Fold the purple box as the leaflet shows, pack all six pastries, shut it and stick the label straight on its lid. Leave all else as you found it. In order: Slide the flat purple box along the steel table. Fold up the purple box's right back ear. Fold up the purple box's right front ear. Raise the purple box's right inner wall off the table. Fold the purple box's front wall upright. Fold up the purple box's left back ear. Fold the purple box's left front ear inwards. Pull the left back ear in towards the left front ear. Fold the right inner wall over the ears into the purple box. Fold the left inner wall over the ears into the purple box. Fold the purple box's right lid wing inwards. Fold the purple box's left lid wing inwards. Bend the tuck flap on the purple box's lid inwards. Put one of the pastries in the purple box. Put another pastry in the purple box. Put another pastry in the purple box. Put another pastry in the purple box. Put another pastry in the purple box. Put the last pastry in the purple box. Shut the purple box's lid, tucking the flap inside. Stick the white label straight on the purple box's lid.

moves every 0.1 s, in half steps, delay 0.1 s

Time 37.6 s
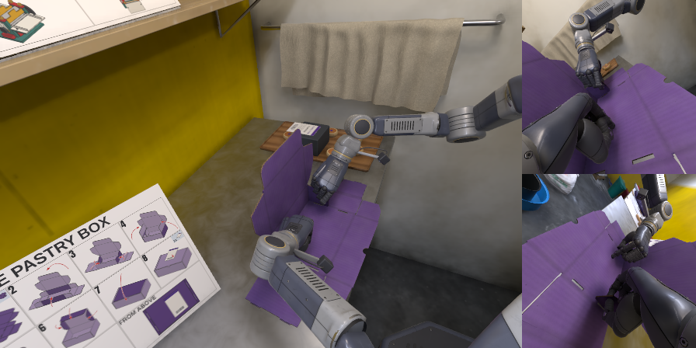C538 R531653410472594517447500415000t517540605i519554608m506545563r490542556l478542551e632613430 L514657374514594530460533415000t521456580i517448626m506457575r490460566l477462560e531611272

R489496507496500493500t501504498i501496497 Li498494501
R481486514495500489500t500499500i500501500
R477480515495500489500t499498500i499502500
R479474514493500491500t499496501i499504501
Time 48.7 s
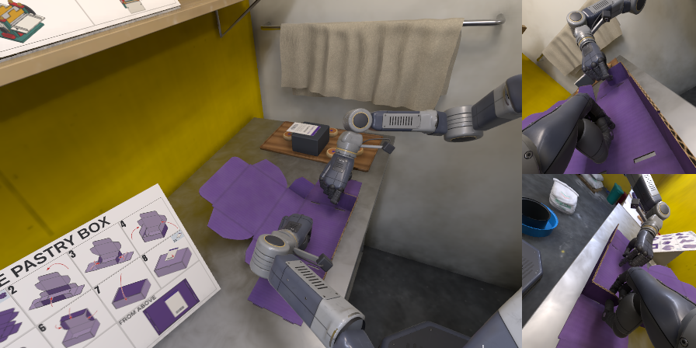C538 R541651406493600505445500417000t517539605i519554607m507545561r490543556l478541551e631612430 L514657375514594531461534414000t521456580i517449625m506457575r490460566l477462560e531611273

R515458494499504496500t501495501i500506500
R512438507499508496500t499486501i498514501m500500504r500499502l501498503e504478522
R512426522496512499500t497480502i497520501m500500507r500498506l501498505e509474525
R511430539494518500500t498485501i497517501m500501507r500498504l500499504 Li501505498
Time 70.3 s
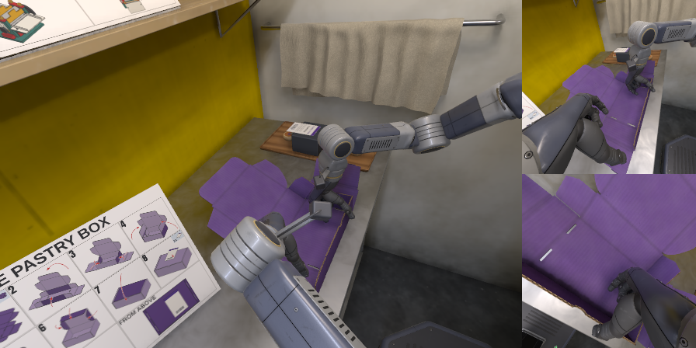C538 R536652390546585474425553541048t515499624i515580626m507544568r490541561l479540555e603612421 L503617338537592515531503405051t515501624i515414620m506457575r490460566l478461560e530588242

Rt500509501i500505500m500500501r500499500 L460548521509468487500t500487486i501511490e509530510
Rt500510501i500504500m500500499r500500499l500500499 L460548521509468489500t500488484i501509496e510532514
Ri501504500m500500497r500500497l500500498 L460546521509468489500t501489488i501504499
L460546521509466487500t501490495
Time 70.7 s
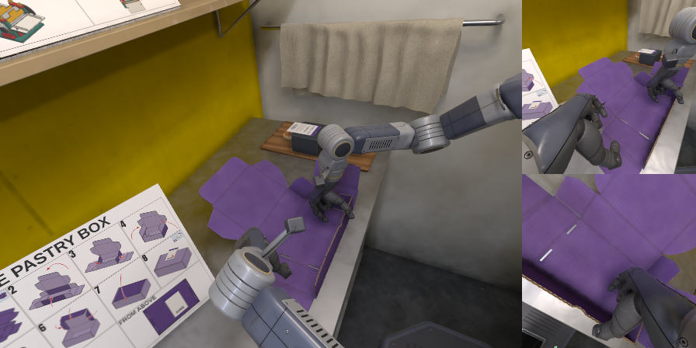C538 R535652390546585474425553541047t515500624i514580626m507544569r490541561l478540556e603612421 L494628343540586531554505416028t516486610i517428608m506457575r490460566l478461560e533596244

Rt500507501i501506501r500501498l500501498 L461548523509466487500t500496499i501505498m500500498r500500499l501500499
Rt500505501i500507501r500501500l501500500 L461548523509468489500t500496499i500502500m500500499l501500500
Ri500508500m500500501r500500501 L460548521509468489500
Rm500500503r500499502l501499502 L462546521509468489500t501498499m500500501e506524521
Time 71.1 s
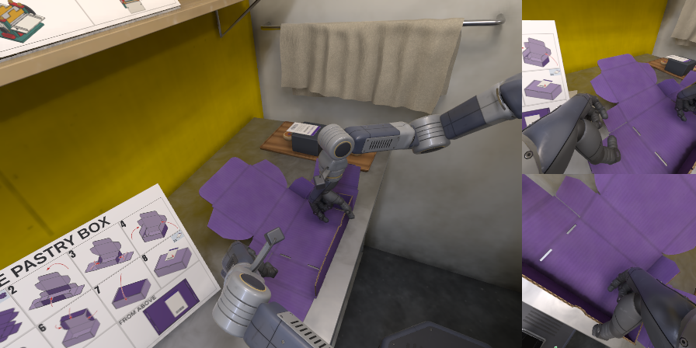C538 R535652390546585474425553541048t515499624i515580626m507544566r490542559l478540554e603612421 L484638348539579547573504432020t516479607i517431607m506457573r490460566l479461559e535603248

Rt501508501i501505500m500500502 L464544520509468489500t500499499i500502500e503520520
Rt501510501i501504501m500501500r499500500l500500499 L468540519508470490500t500501500i500499500
Rt500510501m500501498r500501498 L474534518506476492500t500499500i500499500
Rm500500497 L480526512505482495500
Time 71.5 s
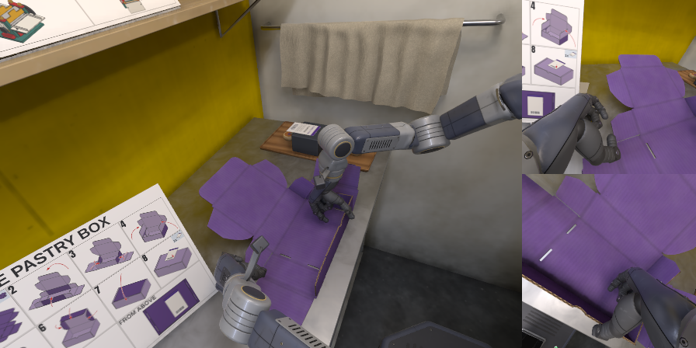C538 R536652390546585474425553541048t515499624i515580626m507544568r490541560l479540555e603612421 L476648353533572560587501451019t516477606i517431607m506457574r490460566l479461560e537608253

Rt500508501i501505500m500500498l500501499 L489512507
Rt500506501i500507500
Rt500505501i500508500m500500501r500500501l500500501 L500498500500500500500
Rm500499503r500499502
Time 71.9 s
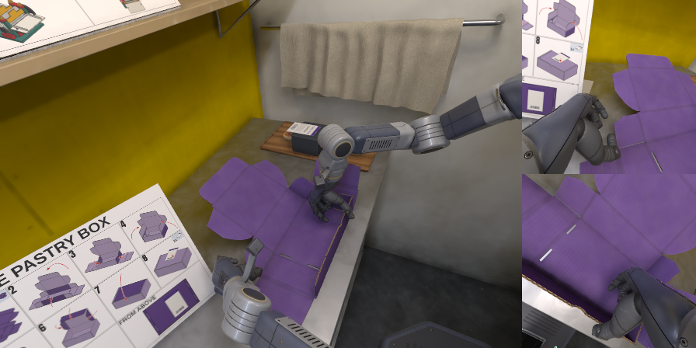C538 R536652390546585474425553541048t515499624i515580626m507544566r490542559l478541553e603612421 L474650354531571563590500456018t517476606i517430607m506457574r490460566l479461560e537610255

Rt500507501i501506500
Rt500510501i501504501m500500501 L502500501
Rt500511501i501503501m500501498r499501499l501500499
Rt500510501r499501498 L504498501
Rm500500497l500501498 L504498501
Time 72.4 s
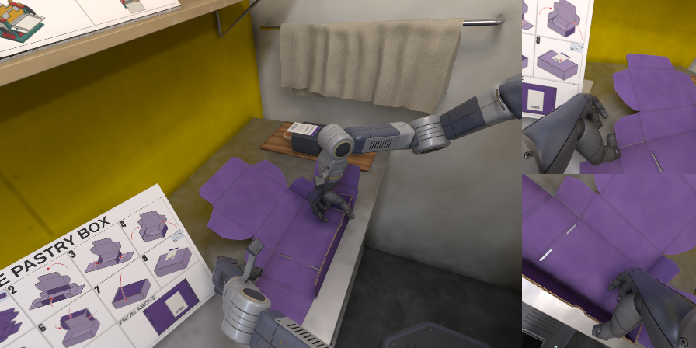C538 R535652390546585474425553541048t515499624i515580626m506544568r490541560l478540554e603612421 L474650354531571563590499456018t517476606i517430607m506457574r490460566l479461560e537610255

Rt500508501i500505500m500500499
Rt500506501i500507500l501500500
Rt500505501i500508500m500500502r500500501l501499502
Rt500506501m500500503r500499502
Rt500508501i500506500m500500502r500500501 L504512505
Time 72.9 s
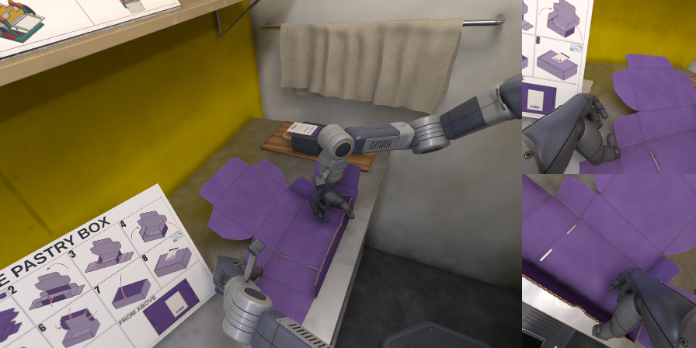C538 R536652390546585474425553541048t515499624i515580626m507544566r490542559l479540554e603612421 L474650354531571563590500456018t517476606i517430607m506457574r490460566l479461560e537610255

Rt501510501i501504500m499500500 L509536516
Rm500500498r500501498l500501499 L513546525500506500500
Rt500510501l500501498 L517540531500516500500
Rt500509501m500500498 L521520523500524500500
